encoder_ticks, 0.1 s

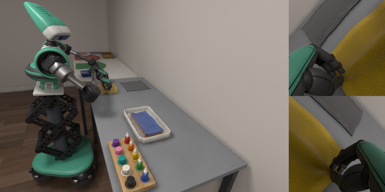R joints 52 29 -72 123 17 -94 71, 413 -1 861, 1 -1 -100, 100 9 1, 0, tips 16 44 122, 24 59 125, 6 57 124, -10 43 56, -22 42 51. L joints 76 77 -92 128 45 -47 49, 439 214 860, 2 -1 -100, -95 32 -2, 0, tips 17 -44 122, 24 -57 126, 5 -54 124, -10 -43 56, -22 -41 51. Torso joints 255. Base. Camera 128 -1350 1446, 40 81 -43, 90 -42 5
2642,2383,1229,3442,2244,982,2859,0,16,44,122,24,59,125,6,57,124,-10,43,56,-22,42,51,2915,2926,1003,3505,2555,1518,2602,0,17,-44,122,24,-57,126,5,-54,124,-10,-43,56,-22,-41,51,255,0,0,2048

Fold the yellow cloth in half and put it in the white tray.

2658,2378,1254,3452,2275,957,2844,0,18,64,113,21,44,119,5,47,119,-10,43,55,-21,41,51,2937,2933,1022,3515,2606,1495,2572,0,18,-64,112,21,-43,119,5,-44,119,-10,-42,56,-21,-41,51,255,0,0,2048
